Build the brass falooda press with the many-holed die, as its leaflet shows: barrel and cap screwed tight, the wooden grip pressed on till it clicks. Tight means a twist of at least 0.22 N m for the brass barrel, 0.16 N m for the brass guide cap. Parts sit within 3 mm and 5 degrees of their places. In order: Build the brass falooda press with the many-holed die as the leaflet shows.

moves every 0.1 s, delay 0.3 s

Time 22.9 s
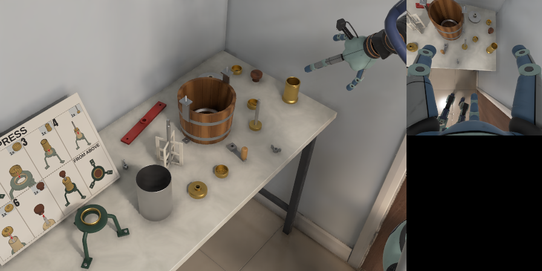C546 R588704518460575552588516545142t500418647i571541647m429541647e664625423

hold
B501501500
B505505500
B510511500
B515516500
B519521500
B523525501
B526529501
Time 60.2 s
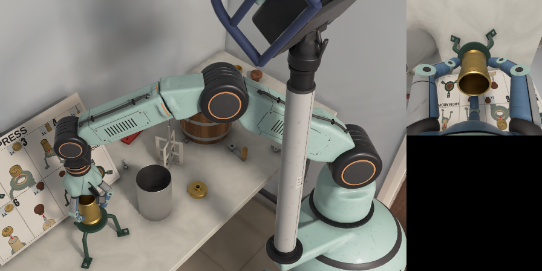C546 R427758437500600500407500463059t500462647i532519647m468519647e509670447

R500500500500445500500
R500500500500446500500
R500500500500446500500
R500500500500445500500
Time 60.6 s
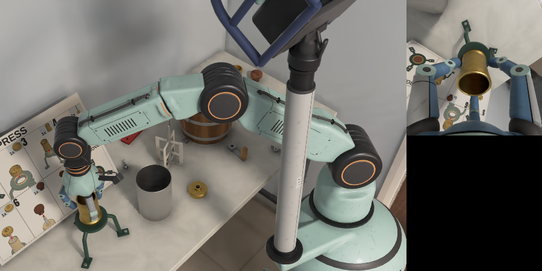C546 R427758437500600500465500406059t500462647i532519647m468519647e509670447

R500500500500445500500
R500500500500445500500
R500500500500446500500
R500500500500445500500
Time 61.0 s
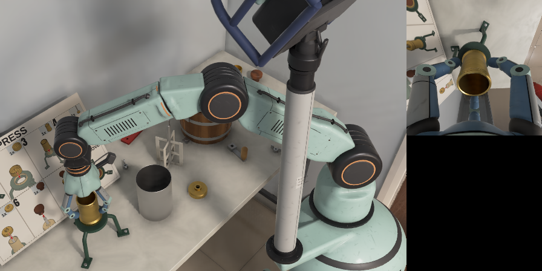C546 R426758437500600500544500410059t500462647i532519647m468519647e509670447

R500500500500450500500
R500500500500469500500
hold
hold
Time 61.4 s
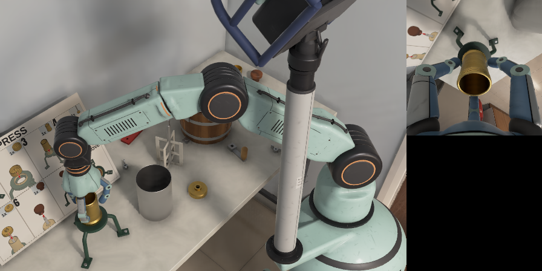C546 R426758437500600500596500471059t500462647i532519647m468519647e509670447

R500500500500500500500
hold
hold
hold
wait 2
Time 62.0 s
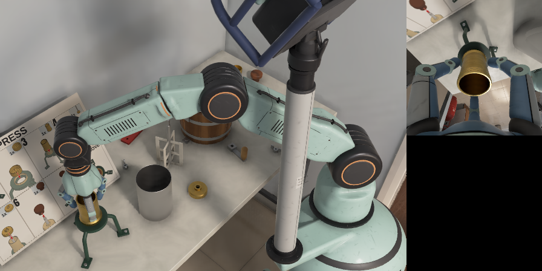C546 R426758437500600500599500489059t500462647i532519647m468519647e509670447

R500501500
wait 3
Rt500505500i496498500m505497500
R500500500500501500500
Rt500505500i496497500
R500500500500501500500t500505500i496497500m505497500
Rt500502500i496497500m501499500
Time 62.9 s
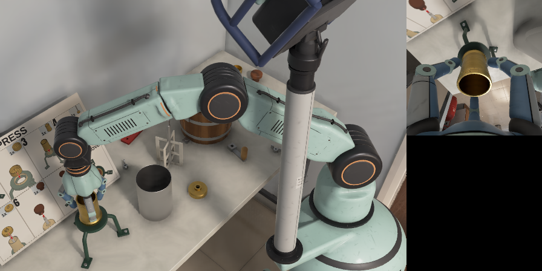C546 R426759437500600500599500489055t500465647i531518647m470518647e509670447

R500500500500505500500t500507498i491495497m510494496
R500500500500526500500t500514495i482490493m519489492
R500500500500547500500t500520492i475487488m526484487
R500500500501557500500i475487488
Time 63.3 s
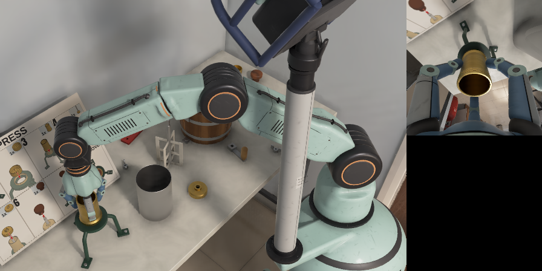C546 R426759437500600500599500487049t500468647i528516647m472516647e509670447

R500500500501559500500i475488488m524485488
R500499500500561500500
R500499500500560500500
R501499500500559500500
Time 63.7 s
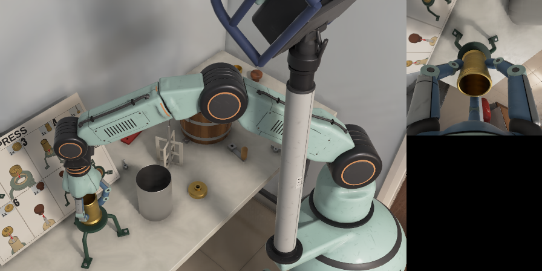C546 R426759437500600500568500426046t500469646i528515646m474515646e509670447

R501499500500559501500
R500499500500559500500
R500499500500560500500
R500499500500559500500
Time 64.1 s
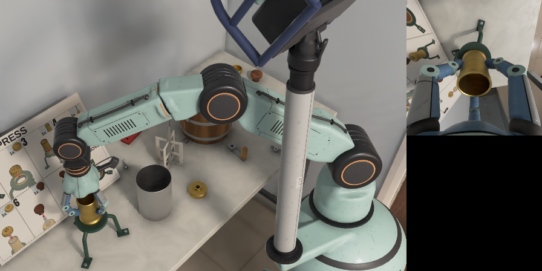C546 R426759437500600500485500401046t500469646i527515646m473515646e509670447

R501499499500559500500
R500499499500560500500
R500499499500560500500
R500499500500560500500
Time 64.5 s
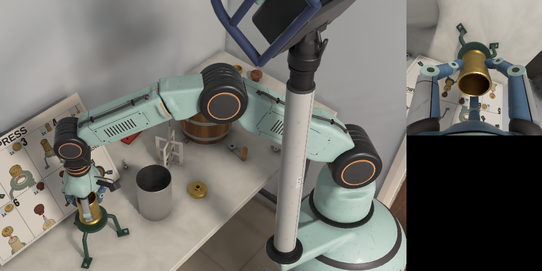C546 R426759437500600500413500450046t500469646i527515646m473515646e509670447

R500499500500559501500
R500499499501559501500
R500499499500559500500
R500499499500560500500
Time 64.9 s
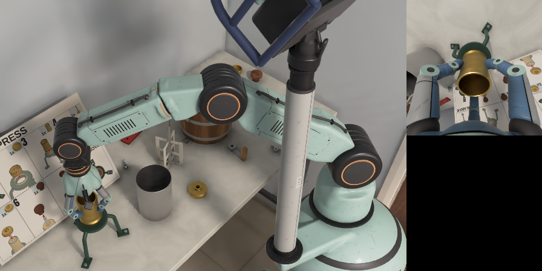C546 R426759437500600500407500537045t500469646i527515646m473515646e509670447

R500499500500559500500
R500499500500561501500
R500499500500556501500
R500499500500535500500
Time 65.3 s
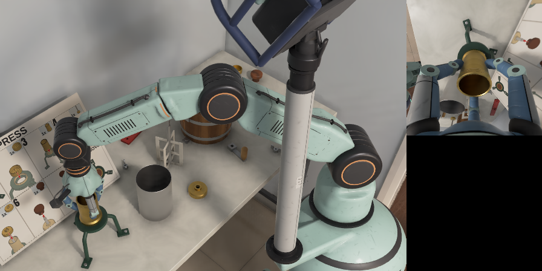C546 R426759437501600500470500595045t500470646i527515646m473515647e508671447

R500499500500512500500
hold
Ri475489489
hold
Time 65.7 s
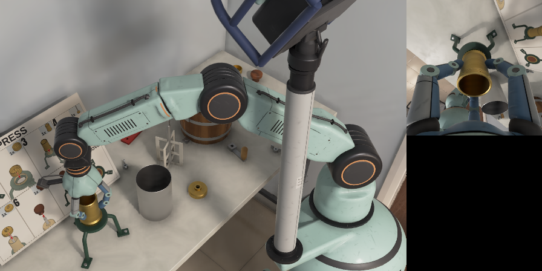C546 R426759437500600500534500594045t500469646i527515646m473515647e509670447

hold
hold
R500498500
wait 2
Rt500510497i487494495m513493495
Rt500499500i499500500m501500500
R500498500500499500500t500498500i502501500m498501500
R500498500500495500500t500496500i503502500m497502500
R500499500500477500500t500496500i504502500m497502500
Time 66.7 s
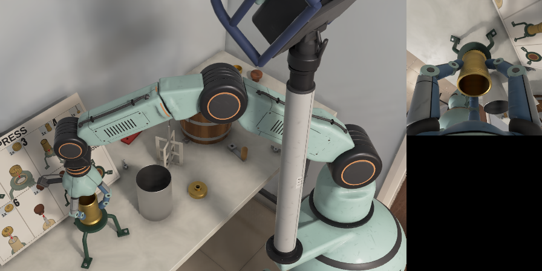C546 R426759437500600500534500594047t500469646i527516646m472516647e509670447

R501500500500457500500
R501501500500447500500i502501500m498501500
R500501500500445500500t500499500
R500500500500446499500t500499500
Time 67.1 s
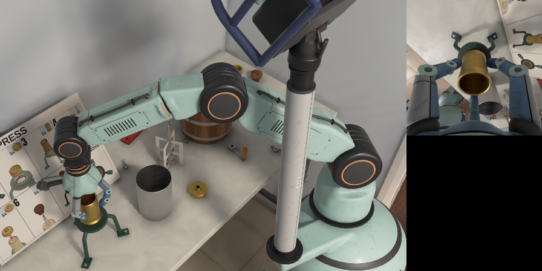C546 R426758437500600500501500600055t500464646i531518646m469518647e509670447

R500500500500445499500
R500500500500445500500
R500500500500446500500
R500500500500446500500
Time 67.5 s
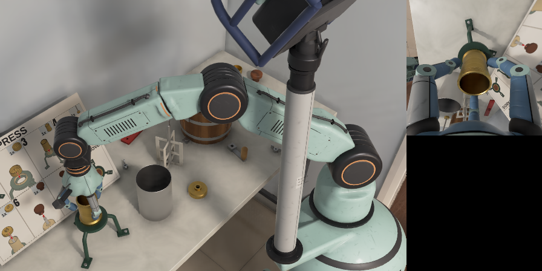C546 R427759437500600500427500568058t500463646i532518646m468518647e509670447

R500501500500446500500
R500500500500445500500
R500500500500446499500
R500500500500445499500
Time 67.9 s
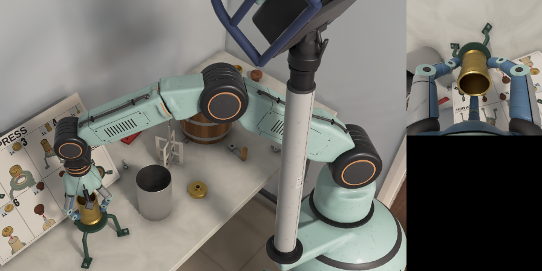C546 R426759437500600500400500493058t500463646i532518646m468518647e509670447

R500500500500445500500
R500500500500445500500
R500500500500445500500
R500500500500446500500
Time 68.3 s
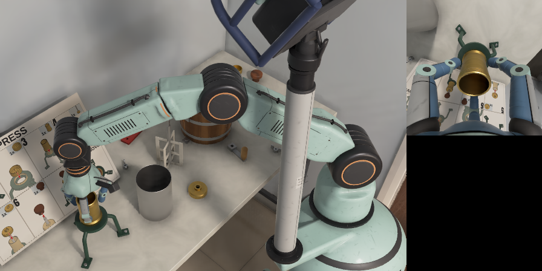C546 R426759437500600500437500422058t500463646i532518646m468518647e509670447

R500500500500446500500
R500500500500446500500
R500500500500446500500
R500500500500446500500
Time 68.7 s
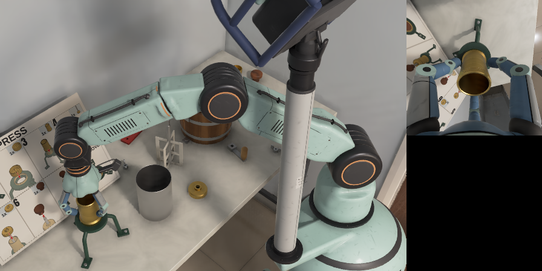C546 R426759437500600500515500401058t500463646i532518646m468518647e509670447

R500500500500445500500
R500500500500446500500
R500500500500449500500
R500500500500468500500
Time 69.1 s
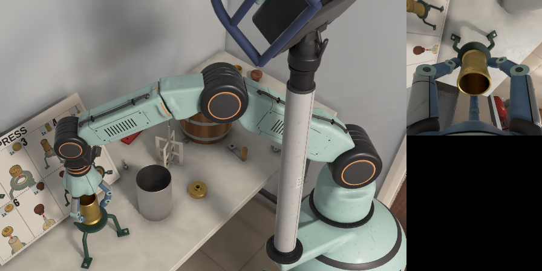C546 R426759437500600500582500443058t500463646i532518646m468518647e509670447

R500500500500489500500
hold
hold
hold
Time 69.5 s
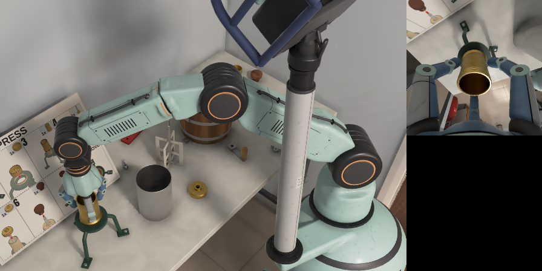C546 R426759437500600500599500489058t500463646i532518646m468518647e509670447

hold
hold
R500501500
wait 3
Rt500505500i496498500m505497500
hold
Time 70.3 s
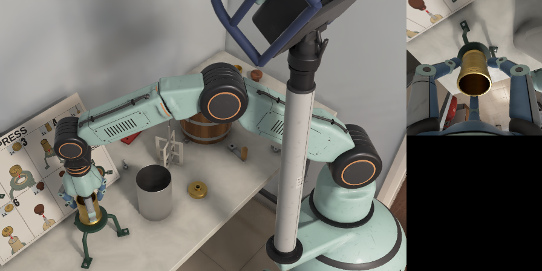C546 R426759437500600500599500489058t500463646i532518646m468518647e509670447

R500500500500501500500i496498500m505497500
Rt500505500i496498500m505497499
R500500500500501500500t500501500i499499500m502499499
R500500500500505500500t500508498i490494497m511494496
R500500500500523500500t500515494i481489491m520488491
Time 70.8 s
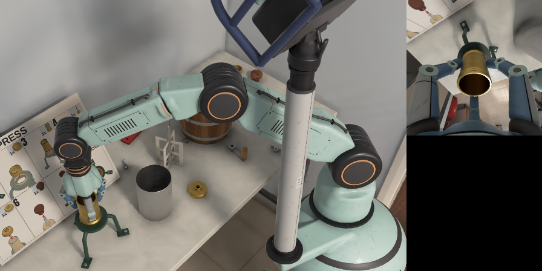C546 R426759437500600500599500488049t500467647i529517647m472516647e509670447

R500500500500543500500t500520492i475486488m525485488
R500500500500553500500
R500499500500554500500
R501499500500554500500
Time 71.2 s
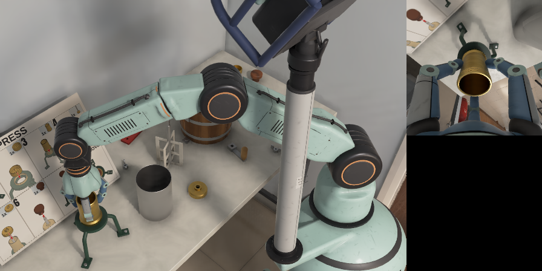C546 R426759437500600500589500455046t500469646i527515646m474515646e509670447

R501499500500554500500i476487489
R501499500500554500500
R501499500500554500500
R501499500500554500500
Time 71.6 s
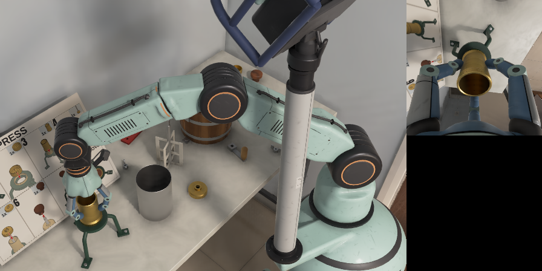C546 R426759437500600500528500404045t500469646i527515646m474515646e509670447

R501499500500554500500
R501499500500555500500
R501499500500555500500
R501499500500554500500
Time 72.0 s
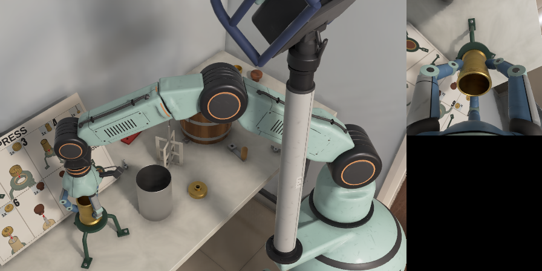C546 R426759437500600500451500413045t500469646i527516646m474515646e509670447

R500499499500555500500
R500499499500554500500
R501499499500554500500
R500499499500554500500
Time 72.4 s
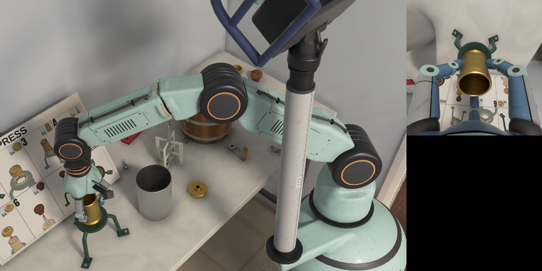C546 R426759437500600500403500477045t500469646i527516646m474515646e509670447

R500499500500554500500
R500499500500555501500
R500499499500555501500m523485488
R500499499500554500500
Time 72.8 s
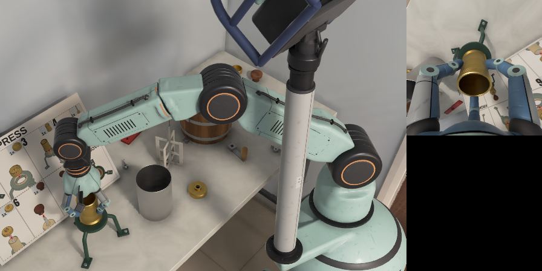C546 R426759437501600500416500555045t500469646i527516646m474515646e508671447

R500499499500554500500i474490489m521481489
R500499500500549500500i473494489m518477488
R500499500500543500500i471497489m516474488
R501499500501533500500i470503490m513468488
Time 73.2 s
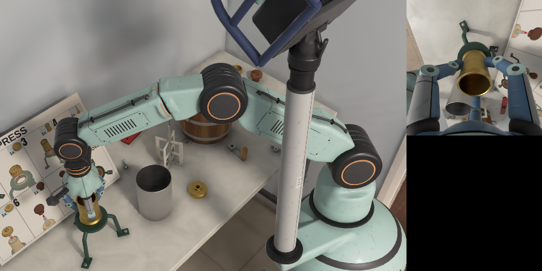C546 R427759437500600500481500598045t500470646i530509646m478521646e509670447

R502498500501524500500i471510491m510463488
R502498500500513500500i470514491m510463488
R502499501500506500500
hold
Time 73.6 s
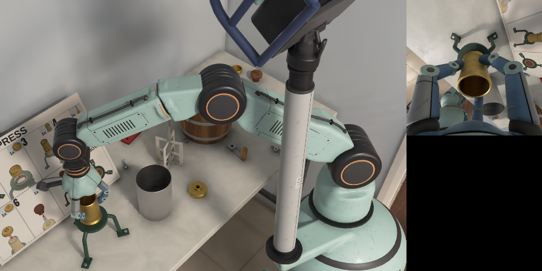C546 R426759436500600500529500596045t500470645i530501644m481526645e508671447

hold
Rt501513495i477512494m509471491
R503499500500503500500t500505499i492503499m505491498
Rt500499500i501500500m499500500
R503498501500503500500t500497500i503502500m497501500
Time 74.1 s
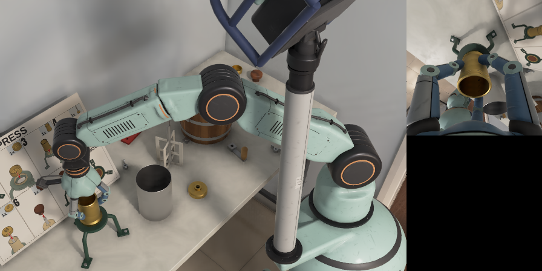C546 R426759437500600500532500595044t500470645i529500644m481526645e508671447

R502496501t500495500i503504500m494501500
R501493501t500490500i506515501m489502500
R501489500t500490500i507516501m488496501
R500485500t500495501i504515502m491494501
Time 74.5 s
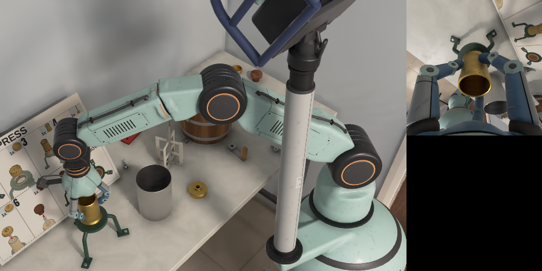C546 R426759437500600500535500594050t500467646i533500644m479528645e509670447

R500479500t500500501i500509501m494493501
R500475500i497505501
R500479500t500501500m498497500
R500486500
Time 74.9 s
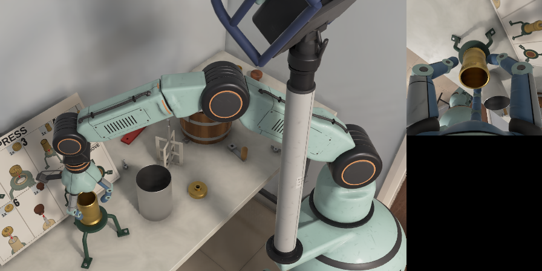C546 R427753437500600500535500594066t500458646i538517646m468524646e510668447

R500493500
hold
hold
R503498504497499501500t500506500i495497500m505497500
